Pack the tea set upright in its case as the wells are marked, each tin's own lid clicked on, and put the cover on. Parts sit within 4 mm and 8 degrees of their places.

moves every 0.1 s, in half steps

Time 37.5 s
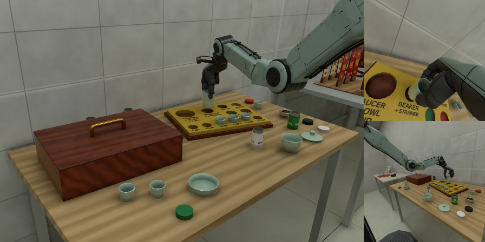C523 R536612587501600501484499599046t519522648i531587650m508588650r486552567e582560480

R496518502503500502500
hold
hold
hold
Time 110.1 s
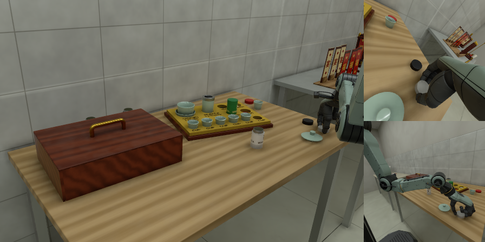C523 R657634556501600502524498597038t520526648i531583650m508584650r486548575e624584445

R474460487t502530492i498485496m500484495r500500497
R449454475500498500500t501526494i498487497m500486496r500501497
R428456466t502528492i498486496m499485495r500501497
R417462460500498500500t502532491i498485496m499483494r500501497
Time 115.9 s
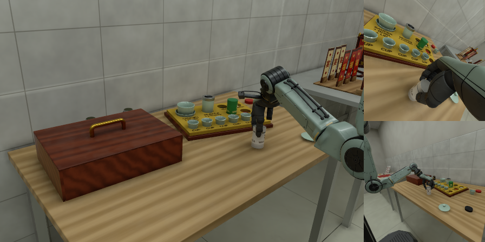C523 R577622517504600504514496599035t520527648i532579649m508584650r486552567e615589412

Rt500509498i499496499m500495498
Rt500499500i500501500m500501500
hold
Ri500501500m500501500
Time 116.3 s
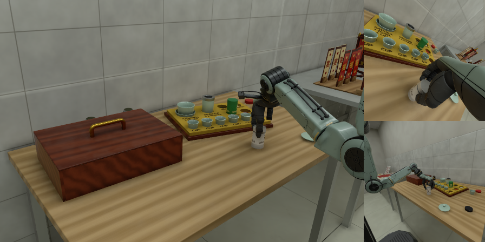C523 R577622517504600504514496599040t520524649i532581649m508586650r486552567e615589412

Rt500500499i500501500
Rt500498500i500503500m500503500
Rt500495500i500509500m500506500r500498504
R500498500t499494500i499509500m500507499r500497507
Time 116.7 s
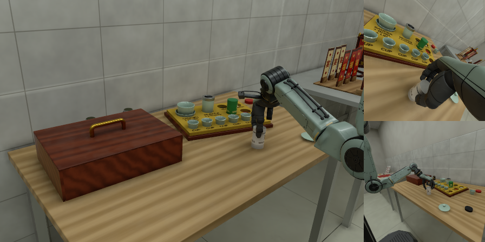C523 R577622517504600504514496599048t520521649i532587649m508590650r486551569e615589412

R501486498t499497500m500504500r500497508
R502472497t499500500m500501500r500498507
R501468498r500499506
R500474497m500499500r500500504
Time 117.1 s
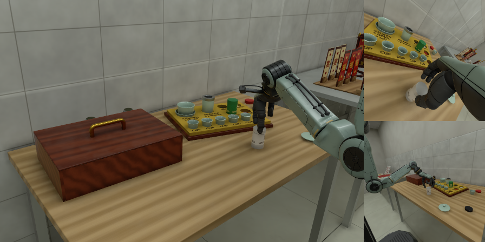C523 R577616517504600504514495599053t519520649i531591649m508592650r486548578e614589412

R497484485
R496494469
R495500461
R496504463
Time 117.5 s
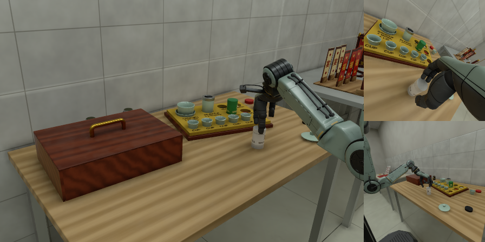C523 R577615510504600504514495599052t519520649i531591649m508592650r486548579e616589409

R496512479
R499518494
R500522500
R500528500i500501501
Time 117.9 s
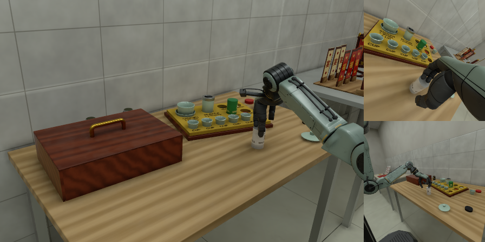C523 R576617509504600506514494599051t519520649i531590649m508590649r486548579e618588407

R500532497i500502501
R500536497
Ri500503501m500502501
R501532498i500504502m500503502
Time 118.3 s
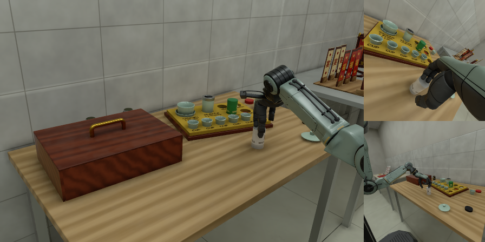C523 R576617509503600509514491599050t519520649i530589649m508590649r486548579e619588405

R501518498i500505502
R500502497m500504502
R500494500i500505502
R502488504
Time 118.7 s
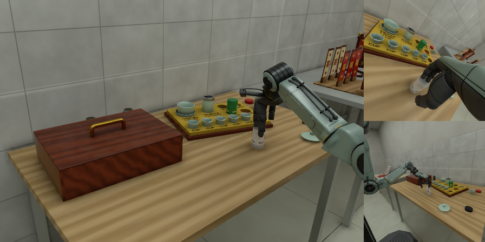C523 R576616509504600505514495599055t519520649i531594651m508593651r486548579e618589406

R503488518i500501500
R504492531i500498499m500499499
R506500538i500497499m500498499
R504506537
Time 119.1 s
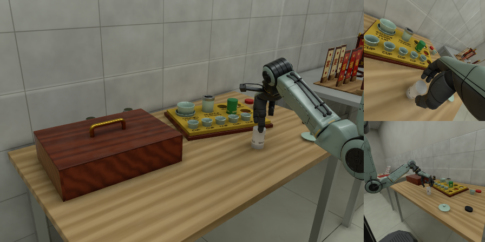C523 R577615515504600504514496599053t519520649i530592650m508592650r486548579e615589411

R503512522
R501516506
R501518498
R501516498
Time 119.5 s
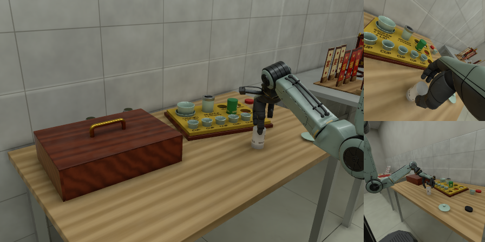C523 R578619517504600504514496599052t519520649i530592650m508592650r486548579e614589412

R500512500
R500508500
R500504500
hold
hold
